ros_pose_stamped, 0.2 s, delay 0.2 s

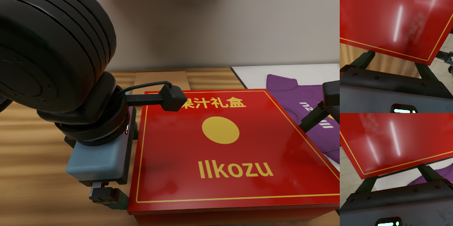R 366 -284 99, 10 7 -99, 99 -2 10, 110. L 368 58 100, 11 -7 -99, -99 1 -11, 110. Base. Head -3 43. Camera 229 -4 348, 73 -4 -68, -5 -100 0
right_pose: {position: {x: 0.3658, y: -0.2843, z: 0.0992}, orientation: {x: 0.712, y: 0.700, z: 0.060, w: 0.012}}
right_gripper: {position: 0.1100}
left_pose: {position: {x: 0.3680, y: 0.0581, z: 0.0998}, orientation: {x: -0.702, y: 0.710, z: -0.062, w: 0.013}}
left_gripper: {position: 0.1099}
base: {forward: 0.0000, left: 0.0000, turn_left: 0.000}
head: {pan: -0.049, tilt: 0.750}

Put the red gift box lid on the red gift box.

right_pose: {position: {x: 0.3659, y: -0.2816, z: 0.0964}, orientation: {x: 0.710, y: 0.701, z: 0.064, w: 0.010}}
left_pose: {position: {x: 0.3688, y: 0.0560, z: 0.0968}, orientation: {x: -0.699, y: 0.712, z: -0.066, w: 0.011}}
left_gripper: {position: 0.1097}
